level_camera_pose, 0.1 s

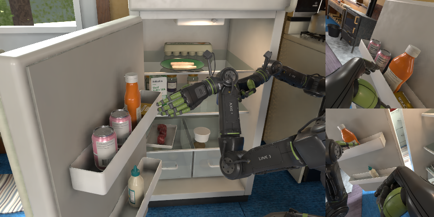R 313 424 979, -28 52 -81, -92 8 37, 0, tips 21 44 80, 17 48 125, 6 43 74, -10 41 66, -23 39 60. L 15 368 843, -84 46 29, 37 8 93, 96, tips 15 12 123, 21 -104 125, 4 -107 125, -13 -107 122, -28 -104 102. Camera 1237, 0 43 90, 100 0 0
R578606495472552419408508537000t500500500i500500500m500500500r500500500l500500500 L504592461416546529537508593096t500500500i500500500m500500500r500500500l500500500

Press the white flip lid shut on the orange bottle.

done
